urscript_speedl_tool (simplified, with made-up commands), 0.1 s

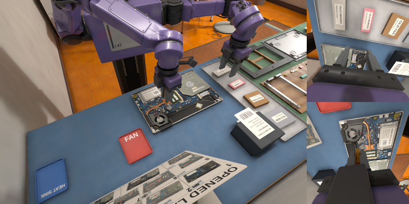R 31 461 393, 0 100 -1, -51 1 86, 16. L 303 469 540, 0 100 0, 46 0 -89, 50. Base. Camera 1390, -3 78 62, 100 4 0

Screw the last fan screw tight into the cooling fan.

right: speedl(in_tool([0.032, -0.002, -0.080, 0.00, 0.00, -0.35]), a=5)
right: rq_move(254)
left: speedl(in_tool([0.000, 0.000, 0.000, 0.00, 0.00, 0.00]), a=5)
left: rq_move(119)
set_base([0.000, 0.000, 0.00])
